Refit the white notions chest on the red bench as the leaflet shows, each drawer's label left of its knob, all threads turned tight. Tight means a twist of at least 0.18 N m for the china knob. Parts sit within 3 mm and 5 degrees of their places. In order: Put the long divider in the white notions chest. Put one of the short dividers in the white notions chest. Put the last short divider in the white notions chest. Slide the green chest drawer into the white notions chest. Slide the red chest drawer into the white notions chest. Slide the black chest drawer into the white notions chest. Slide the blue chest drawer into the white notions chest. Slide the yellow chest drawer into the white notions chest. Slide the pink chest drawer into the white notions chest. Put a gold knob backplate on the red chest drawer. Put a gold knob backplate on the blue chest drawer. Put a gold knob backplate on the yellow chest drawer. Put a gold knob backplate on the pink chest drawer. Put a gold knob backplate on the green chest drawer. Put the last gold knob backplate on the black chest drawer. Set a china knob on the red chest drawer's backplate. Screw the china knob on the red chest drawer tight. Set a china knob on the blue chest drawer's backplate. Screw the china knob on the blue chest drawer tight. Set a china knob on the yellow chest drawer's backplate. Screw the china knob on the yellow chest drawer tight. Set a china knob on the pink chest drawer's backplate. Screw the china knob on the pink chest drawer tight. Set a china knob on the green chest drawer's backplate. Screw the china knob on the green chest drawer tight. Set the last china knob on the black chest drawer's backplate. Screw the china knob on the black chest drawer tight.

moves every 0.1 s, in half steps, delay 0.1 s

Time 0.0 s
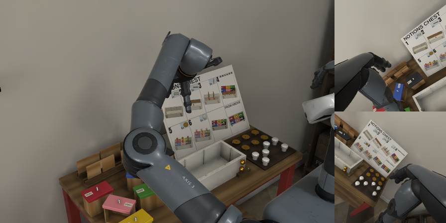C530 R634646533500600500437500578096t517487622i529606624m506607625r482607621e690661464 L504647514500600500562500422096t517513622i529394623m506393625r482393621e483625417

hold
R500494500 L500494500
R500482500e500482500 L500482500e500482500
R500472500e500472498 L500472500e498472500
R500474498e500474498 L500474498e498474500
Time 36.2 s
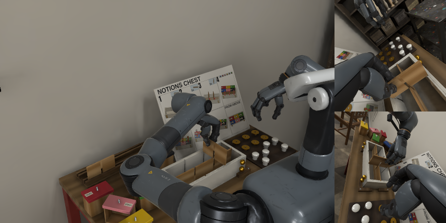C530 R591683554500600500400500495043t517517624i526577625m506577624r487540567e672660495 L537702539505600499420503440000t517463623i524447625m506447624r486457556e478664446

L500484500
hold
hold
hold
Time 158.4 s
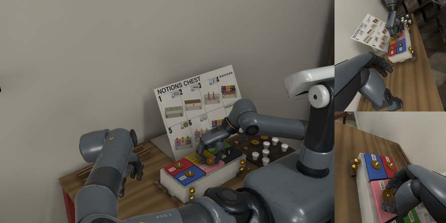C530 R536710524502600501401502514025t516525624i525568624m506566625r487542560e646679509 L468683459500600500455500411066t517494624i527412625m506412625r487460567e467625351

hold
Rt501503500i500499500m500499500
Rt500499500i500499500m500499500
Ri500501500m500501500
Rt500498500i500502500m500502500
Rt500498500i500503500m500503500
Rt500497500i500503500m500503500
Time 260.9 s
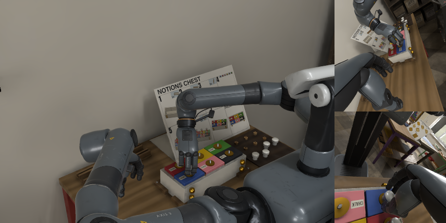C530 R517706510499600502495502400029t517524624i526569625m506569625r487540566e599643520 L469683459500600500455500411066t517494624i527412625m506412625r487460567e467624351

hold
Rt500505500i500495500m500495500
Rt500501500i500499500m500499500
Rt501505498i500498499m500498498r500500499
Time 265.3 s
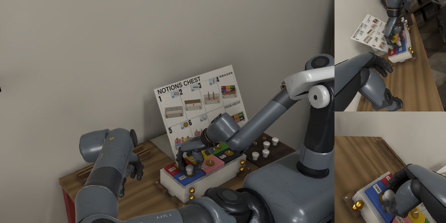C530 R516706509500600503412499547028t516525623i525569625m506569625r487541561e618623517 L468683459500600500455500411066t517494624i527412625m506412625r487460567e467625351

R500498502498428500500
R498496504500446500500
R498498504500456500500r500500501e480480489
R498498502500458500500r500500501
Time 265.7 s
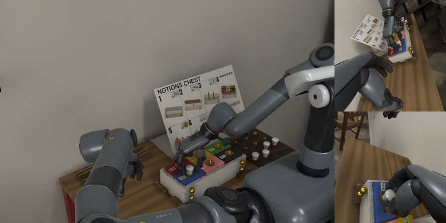C530 R516705509500600502400500493029t517524623i526569625m506570625r487540565e616612513 L468683459500600500455500411066t517494624i527412625m506412625r487460567e467625351

R502500500500458500500e517562529
R502498500500448500500e521592537
R502498500500432500500e507608534
R500498500500420500500
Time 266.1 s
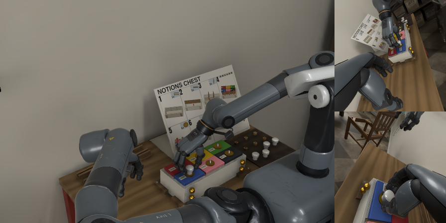C530 R516705510500600503408501460029t517524623i526569625m506570625r487540566e619623518 L468683459500600500455500411066t517494624i527412625m506412625r487460567e467625351

R500500502500408500500
R498500500500400500500
R498502500500398498500e414536493
R500502500500408498500
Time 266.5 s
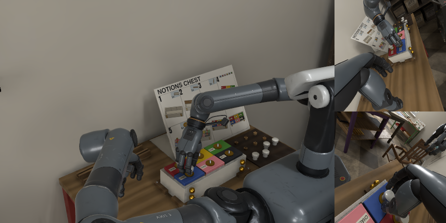C530 R516706510499600502453502412029t517524623i526569625m506570625r487540566e610640521 L468683459500600500455500411066t517494624i527412625m506412625r487460567e467625351

R498498500502444498500
R500500500502482498500
hold
hold
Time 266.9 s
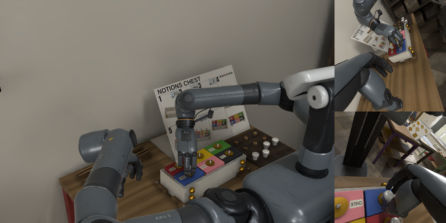C530 R516706510500600502495502400029t517524623i526569625m506570625r487540566e598644520 L468683459500600500455500411066t517494624i527412625m506412625r487460567e467625351

hold
R498500500i500499500m500499500
Rt500505500i500495500m500495500
hold
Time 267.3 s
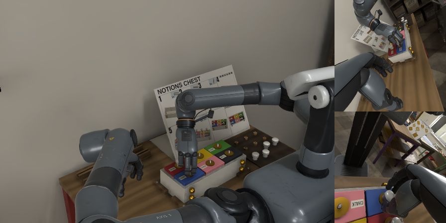C530 R516706510500600502494502400029t517524623i526569625m506570625r487540566e598644519 L468683459500600500455500411066t517494624i527412625m506412625r487460567e467625351

Ri500495500m500495500
Rt500501500i500499500m500499500
Rt500504499i500498499m500498499r500500499
R500500500t501508498i500496499m500497498r500500497
R500500500500516500500
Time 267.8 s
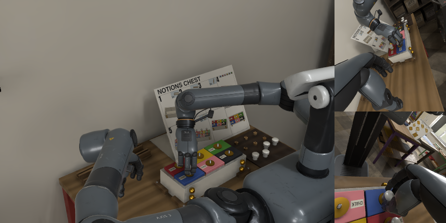C530 R516706510500600502494502400023t517526624i525566625m506566625r487540566e598644519 L468683459500600500455500411066t517494624i527412625m506412625r487460567e467625351

R500500498500544502500t501508498i500495499m500496499r500500497e538486509
R500498498500572502500r500500497
R500498498500590500500r500500497
R502500500500598500500r500500497e578458500
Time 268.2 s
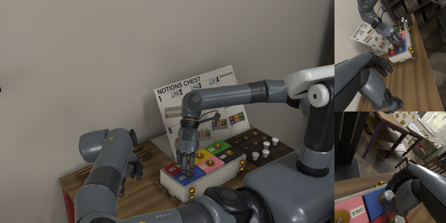C530 R516706510500600503464502407022t517527623i525565625m506565625r487540562e606641521 L468683459500600500455500411066t517494624i527412625m506412625r487460567e467624351

R500500500500596502500
R500500500500584502500r500501497e544434485
R500500498500566502500e517426481
R500502500500552500500e495422476
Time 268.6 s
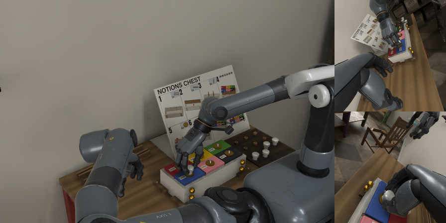C530 R516706510500600502413501452021t516527623i525565625m506565625r487541559e620630519 L469683459500600500455500411066t517494624i527412625m506412625r487460567e467625351

R500502500500548500500r500501499e485422472
R500500502500546500500
R500502500500548500500
R500502498500552500500
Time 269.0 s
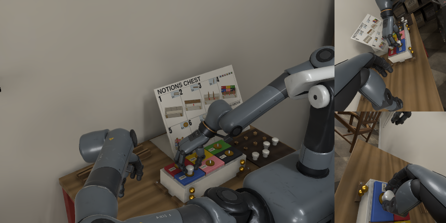C530 R516705509499600502401500486021t516527623i525565625m506565625r487542557e618615514 L468683459500600500455500411066t517494624i527412625m506412625r487460567e467625351

R500500500500554500500
R500500502500558502500
R498500502500576502500e488530512
R498500500500596500500
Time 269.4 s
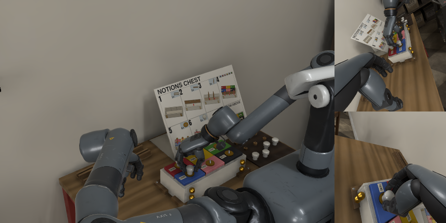C530 R516705509500600502404499526021t516527623i525565625m506565625r487542557e621621517 L468683459500600500455500411066t517494624i527412625m506412625r487460567e467625351

R498500500500604500500e432508502
R498500500502604500500
R498500500502604500500e406502489
R500500502500606500500
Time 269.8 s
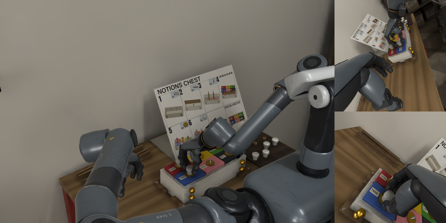C530 R516705509499600502447498585021t516527623i525565625m506565625r487542557e608623517 L468683459500600500455500411066t517494624i527412625m506412625r487460567e467625351

R500500500500606498500e407512477
R500500500500602498500
R500500498500566498500
R500500498500524498500
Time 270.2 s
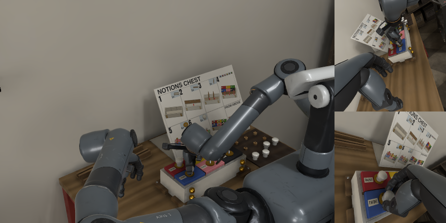C530 R515705509498600502523499597021t516527623i525565625m506565625r487542557e589626513 L468683459500600500455500411066t517494624i527412625m506412625r487460567e467625351

hold
Rt503508499r500501499
hold
hold
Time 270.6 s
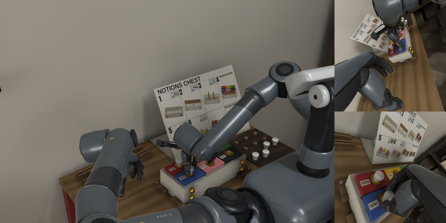C530 R515705509499600502533498594021t516527623i525565625m506565625r486542557e587627513 L468683459500600500455500411066t517494624i527412625m506412625r487460567e467625351

hold
R500502498
hold
hold
R500500498500494500500t501504499i500497499m500498499
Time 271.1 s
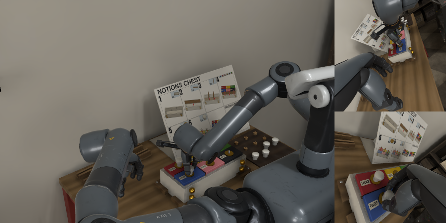C530 R515705509499600502533498594021t517528624i525565625m506565625r486543556e587627513 L468683459500600500455500411066t517494624i527412625m506412625r487460567e467625351

R500500498500484500500t500501500i500499500m500499500
R498500498500460500500t500499500i500501500m500501500
R498500498500436500500t500498500i500501500m500502500e544482511
R502500500500416500500t500497500i500502500m500502500
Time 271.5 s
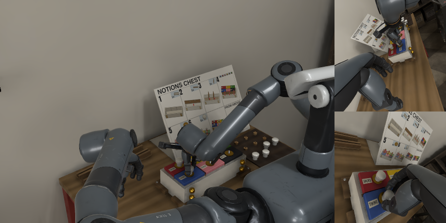C530 R515705509499600502518498598023t517527624i525567625m506566625r486543556e590626514 L468683459500600500455500411066t517494624i527412625m506412625r487460567e467625351

R502498500500404500500t500497500i500502500m500502500
R502500500498400500500i500502500m500502500e592494517
R502500500498400500500i500502500r500500501
R502500500500398502500r500499505e586498505
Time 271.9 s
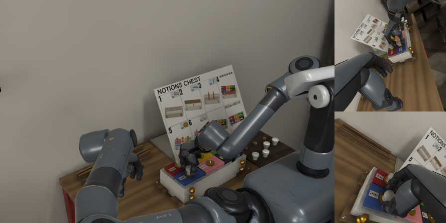C530 R515705509500600502451498587028t517524624i525569625m506569625r486543556e606623517 L468683459500600500455500411066t517494624i527412625m506412625r487460567e467625351

R502500502500400502500r500497506
R502498502498408500500r500498507
R502500502498414500500r500499505e509454482
R500500502498428500500i500499500r500500504
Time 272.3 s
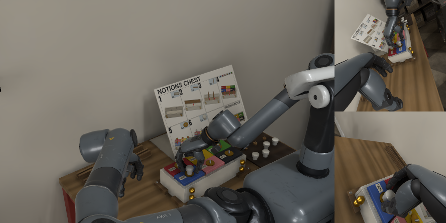C530 R516706509500600502405500530030t517524624i526570625m506570625r487540562e620622517 L468683459500600500455500411066t517494624i527412625m506412625r487460567e467625351

R500498504500446500500
R498498504502458500500e480476487
R498498502502460500500e502524512
R502498500500458500500
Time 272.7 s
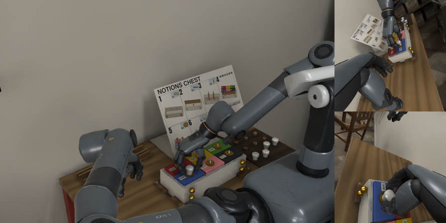C530 R516705509499600503401499486029t517524624i526569625m506570625r487540566e616611512 L468683459500600500455500411066t517494624i527412625m506412625r487460567e467625351

R502498500498448500500e519586535
R500498500500434500500e509612536
R500500502500420500500
R500500502500410498500
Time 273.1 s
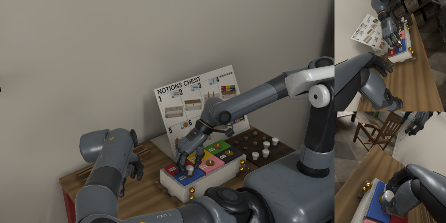C530 R516705509499600503414501449029t517524624i526569625m506570625r487540566e619629519 L468683459500600500455500411066t517494624i527412625m506412625r487460567e467625351

R500500500500402498500
R500500498500398500500e416536495
R500502498500404500500
R498500500502440498500
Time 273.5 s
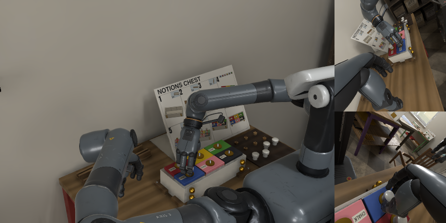C530 R517706509499600502468501405029t517524624i526569625m506570625r487540566e606641521 L468683459500600500455500411066t517494624i527412625m506412625r487460567e467625351

R500500500502478498500
hold
R502500502
Rt500503500i500496500m500496500
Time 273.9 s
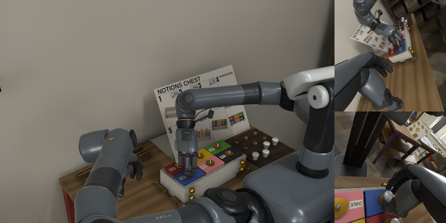C530 R516706509499600502495502400029t517524624i526569625m506570625r487540566e599643520 L468683459500600500455500411066t517494624i527412625m506412625r487460567e467625351

Rt500505500i499493500m500494500
Rt500505500m500494500
Rt499500500i499493500m500494500
Rt500503499i500497499m500498499
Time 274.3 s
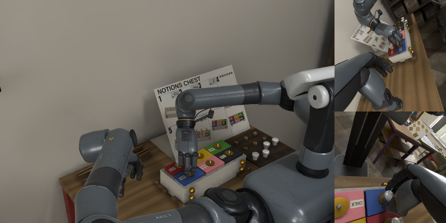C530 R516706509499600502495502400022t517526624i525565625m506565625r487540566e598643520 L468683459500600500455500411066t517494624i527412625m506412625r487460567e467625351

Rt500508498i500496498m500497498r500500499
R500502500500504500500t501511497i500496498r500500497
R500500500500528500500t501510498
R502500502500556500500i500495499m500496499r500500497e548484510
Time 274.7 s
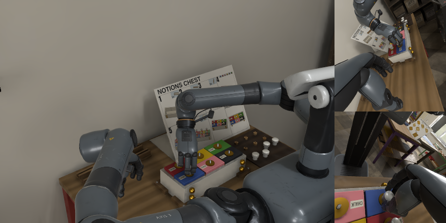C530 R516706509499600502494502400021t517526623i525563625m506564625r487540565e599643520 L468683459500600500455500411066t517494624i527412625m506412625r487460567e467625351

R502500502500580500500r500500497
R502500500500596500500
R502502500500598500500r500500497e576450496
R502502502500594500500
